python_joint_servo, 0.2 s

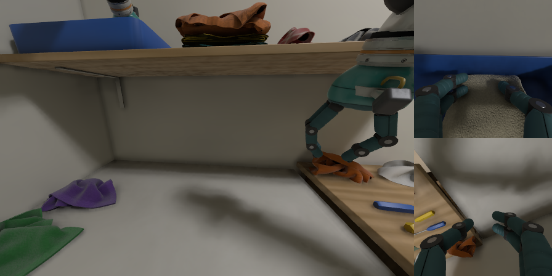R joints 65 63 -44 117 72 -97 -2, 460 -224 984, 27 -1 -96, 42 90 10, 31, tips 0 -24 145, 12 23 146, -12 23 146. L joints 107 42 -68 33 -108 62 -76, 786 284 1219, 74 8 -67, 0 -99 -12, 50, tips 0 34 145, 12 -33 147, -12 -33 146. Torso joints 484. Base. Head 3 17. Camera 201 5 1085, 95 5 -30, 5 -100 0
right.servo_j([1.137, 1.101, -0.767, 2.046, 1.265, -1.690, -0.041])
right.gripper.move(0.031)
right.move_thumb(0.000, -0.024, 0.145)
right.move_index(0.012, 0.023, 0.146)
right.move_middle(-0.012, 0.023, 0.146)
left.servo_j([1.861, 0.726, -1.183, 0.575, -1.884, 1.090, -1.330])
left.gripper.move(0.050)
left.move_thumb(0.000, 0.034, 0.145)
left.move_index(0.012, -0.033, 0.147)
left.move_middle(-0.012, -0.033, 0.146)
torso.move(0.484)
base.move(0.000, 0.000, 0.000)
head.move(0.052, 0.300)

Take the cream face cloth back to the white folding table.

right.gripper.move(0.030)
right.move_index(0.012, 0.023, 0.147)
left.servo_j([1.848, 0.735, -1.185, 0.597, -1.887, 1.084, -1.316])
head.move(0.054, 0.301)
